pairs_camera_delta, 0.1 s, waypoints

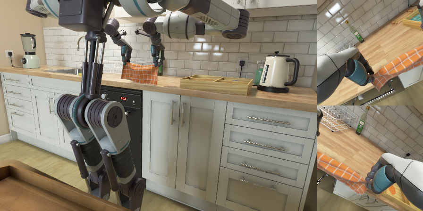R -7 -265 1305, -2 97 26, 48 -21 85, 0, tips 22 42 152, 31 58 154, 6 56 152. L -225 -297 1417, -3 97 26, -47 22 -86, 0, tips 21 -44 154, 29 -63 155, 6 -59 153. Base. Camera 1128, 3 -97 -25

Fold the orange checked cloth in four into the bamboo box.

R: position x=+13 y=+6 z=-20 rotation rx=-0.3 ry=+0.0 rz=+0.0 thumb thumb_x=+2 thumb_y=+25 thumb_z=-9 index index_x=-3 index_y=-16 index_z=-8 middle middle_x=+1 middle_y=-4 middle_z=-3 | L: position x=+13 y=+6 z=-20 rotation rx=-0.1 ry=+0.1 rz=+0.1 thumb thumb_x=+3 thumb_y=-32 thumb_z=-13 index index_x=+0 index_y=+21 index_z=-9 middle middle_x=+1 middle_y=+8 middle_z=-4 | base forward=+0 left=+0 turn_left=+0.0
